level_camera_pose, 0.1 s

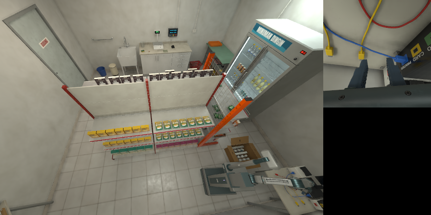R 1838 1710 -99, 31 83 -46, 83 -1 55, 34. Base. Camera 1804, 1 82 57, 100 -2 0
R960928225531583454583499555034 B500500500

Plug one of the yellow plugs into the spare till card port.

R959931216528574439591499540034
